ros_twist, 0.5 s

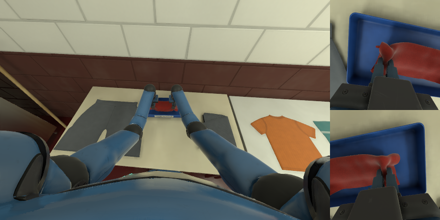R 675 -30 893, 20 1 -98, 5 -100 0, 11. L 665 150 892, 19 1 -98, 6 -100 0, 12. Base. Camera 101 5 1647, 56 4 -83, 8 -100 0

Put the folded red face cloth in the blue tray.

right_twist: {linear: {x: 0.006, y: 0.000, z: -0.076}, angular: {x: -0.01, y: 0.10, z: 0.00}}
right_gripper: {position: 0.006}
left_twist: {linear: {x: 0.004, y: 0.000, z: -0.075}, angular: {x: 0.00, y: 0.08, z: 0.00}}
left_gripper: {position: 0.007}
cmd_vel: {linear: {x: 0.000, y: 0.000}, angular: {z: 0.000}}
